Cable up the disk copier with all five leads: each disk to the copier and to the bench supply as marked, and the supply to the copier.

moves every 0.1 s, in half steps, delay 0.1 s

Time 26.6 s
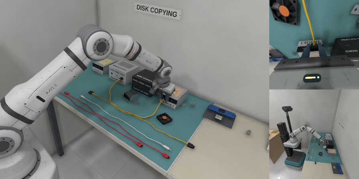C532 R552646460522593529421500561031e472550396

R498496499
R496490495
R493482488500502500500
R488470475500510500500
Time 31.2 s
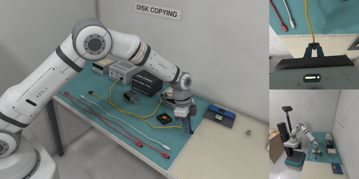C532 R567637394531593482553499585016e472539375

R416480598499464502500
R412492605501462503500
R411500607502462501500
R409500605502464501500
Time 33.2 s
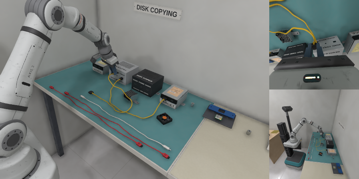C532 R476631501527593524432500574016e430533410

R442534570500480500500
R461548549500486500500
R484556528
R499556516
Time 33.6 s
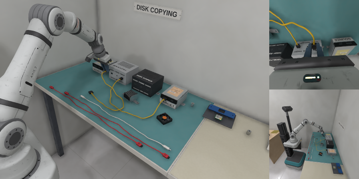C532 R464637516522593528421500562016e427541420

R508544510
R511528509
R508510510
R506502506
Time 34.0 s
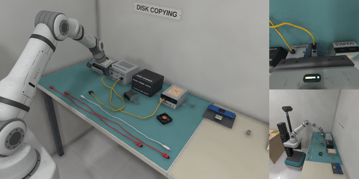C532 R465646519522593528421500561016e428547425

hold
hold
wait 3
R502498501
R504498505
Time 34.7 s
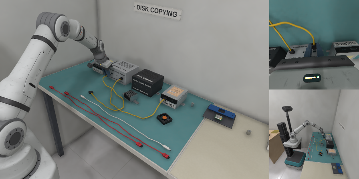C532 R465647520522593528421500561016e429548425

R507498507
R511498509502498501500
R511498512
R512500515
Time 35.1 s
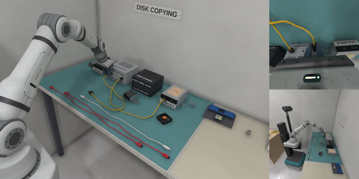C532 R467646521522593529421500561016e430549426

R512500518
R513500516
R516500520
R516500520
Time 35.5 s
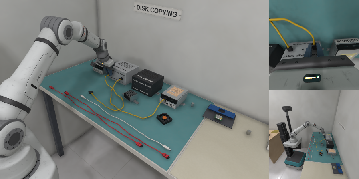C532 R469646524521594528420499561016e431552428

R516500520
R512500515
hold
R510500511
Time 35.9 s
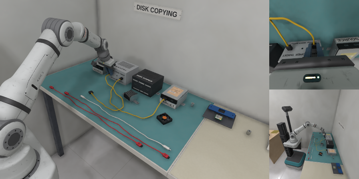C532 R469646525520594527421500561016e432554429

R504500508
R501500503
R500500500
R498500499
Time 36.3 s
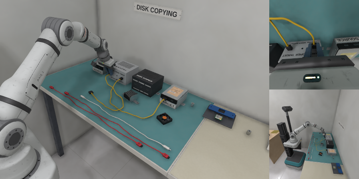C532 R469646525521593529421499561016e431553428

hold
hold
R498500499500500500510
R498498499500500500507
hold
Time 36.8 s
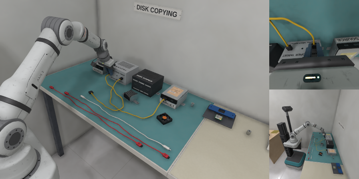C532 R469646525522593529421499561016e431552428

hold
R498496496
R494490491
R488476482500494500500
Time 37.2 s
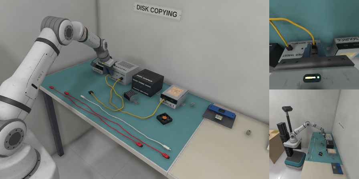C532 R469646524521593529421499561023e431552427

R480464472500486500500
R474462459500476500500
R470472447500464500500
R465484434497452501507
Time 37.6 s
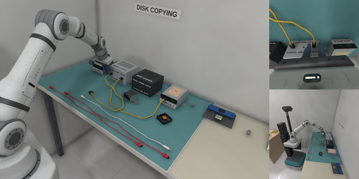C532 R465640519519593531415499553023e429544422

R460492423497444501500
R453498414500442500500
R454500410500440500500
R454502410499440502500
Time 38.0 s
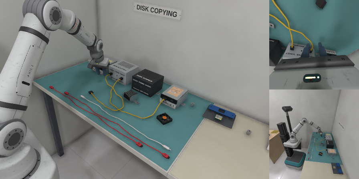C532 R457638504507593535402500519030e427532410

R455504415497440501500
R460512426498440499500
R467524440500440500500
R480538461499446502500
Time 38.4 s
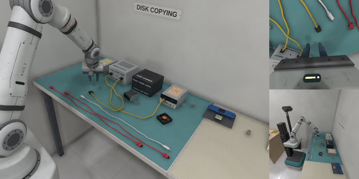C532 R448639487492593535403500477030e426525400

R490546482499454502500
R496542492498466499500
R499530497500480500500
R501516498500490500500
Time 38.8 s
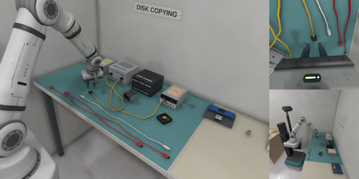C532 R445648482481594530415500447030e429528403

hold
hold
hold
hold
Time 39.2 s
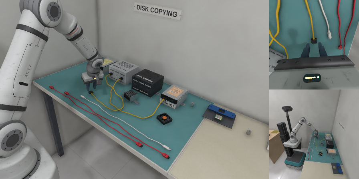C532 R445650481480594529417500444030e430529405

R500502500500498500500
R500508500
R500516500500496500500
R500522500500496500500
R498524499
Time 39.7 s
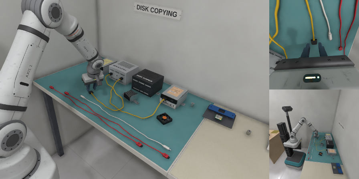C532 R445652481479594529419500442030e431530406

R498526499
R500520500
R500512500500500500470
hold
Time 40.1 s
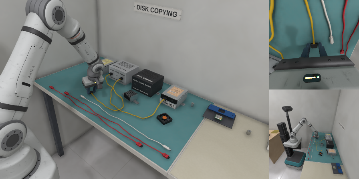C532 R445657481479594528419500441030e432532408

hold
R500500500
R500498500
R502490497
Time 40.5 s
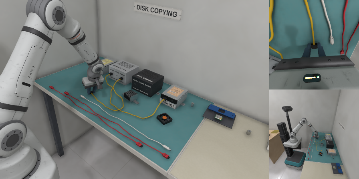C532 R445657481479594528419500441023e432533408

R504476493
R508452491501506498500
R509432494500512500500
R502432511500524500500
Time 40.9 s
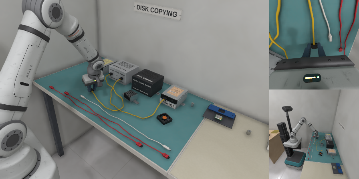C532 R446650480481594529417501444023e431530405

R496444538500536500500
R484468576500548500500
R475484603500554500500
R468496622500558500500
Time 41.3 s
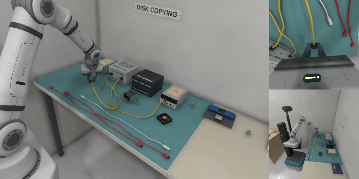C532 R445640490489594533405500468023e427526402

R466498631500560500500
R465500633502560501500
R465500633503560499500
R465500626503560499500
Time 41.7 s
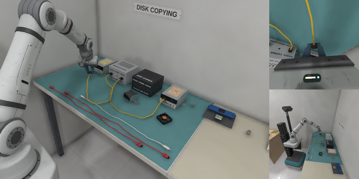C532 R438640517503594535400500509023e421536416

R468502618503560499500
R475508596502556501500
R484514571502550501500
R493520543503538499500
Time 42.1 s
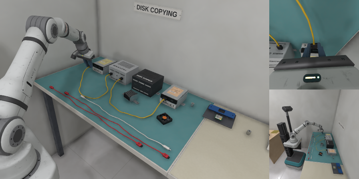C532 R432641539516594531412499547023e415553432

R502524526501526498500
R507522514500514500500
R510516511
R507506507
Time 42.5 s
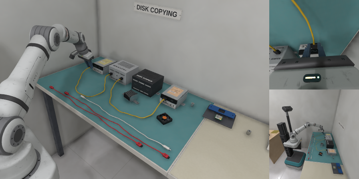C532 R433645544521593529421500561023e413564438

R504502505
hold
R502500501
hold
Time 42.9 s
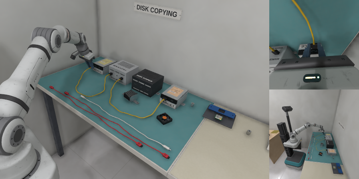C532 R433646545521593529421499561023e413566439

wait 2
R502498501500502500500
R503498502
R507498504
R508498505500502500500
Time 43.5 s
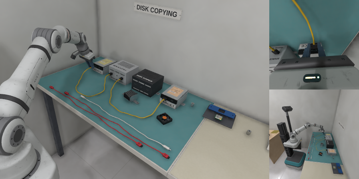C532 R434646546521593529421499562023e414566440

R511498509
R513500513
R515500514
R512498515
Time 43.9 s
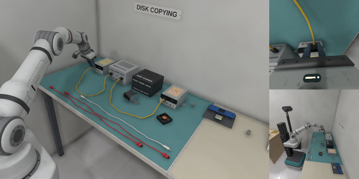C532 R436646548522593528422499562023e415569441

R513498516
R516498520
R518498524
R520498525
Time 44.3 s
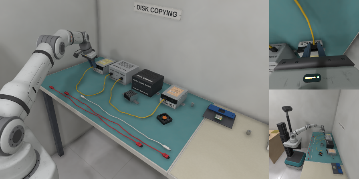C532 R437646549520594526422500562023e416575443

R521498526
hold
R516498520
R513498516
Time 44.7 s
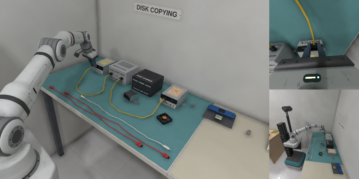C532 R437646549520595525422500562023e416578444

R508498510
R504498505
R502498501
R499498497
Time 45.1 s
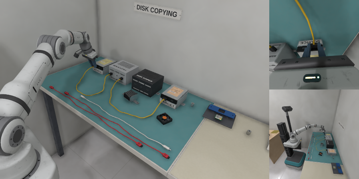C532 R437646549521594527422500562023e416574443

R499498497503500499500
hold
hold
R499498497500500500510
R499498497500500500507
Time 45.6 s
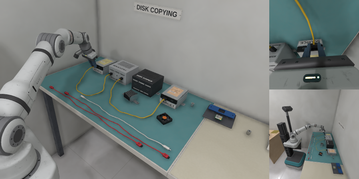C532 R437646549521593529422499562023e415572442

hold
hold
R498498499
R495492497
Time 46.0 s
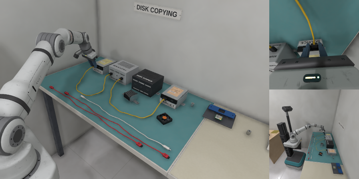C532 R437646549521593529422499562030e415572442

R490484489
R483472479500492500500
R475464469500484500500
R462466456500472500500
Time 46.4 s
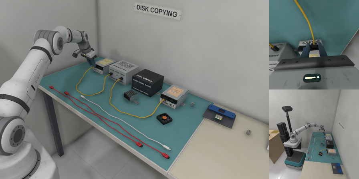C532 R435643547521593529420499561030e415567440

R451478444498462499491
R436488429498452499500
R427496418499446502500
R421498412499444502500
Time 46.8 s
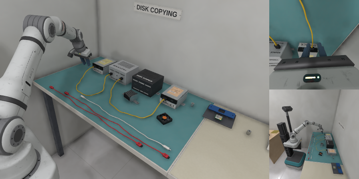C532 R426638536514593533408500539023e412550430

R421500410499444502500
R416500409498442499500
R416500409498442499500
R416500409497444501500
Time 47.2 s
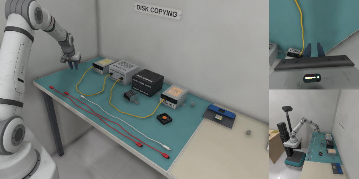C532 R409638518500593536400500499021e407536417

R418500410499444502500
R422502415499442502500
R427508421499442502500
R442522438497444501500
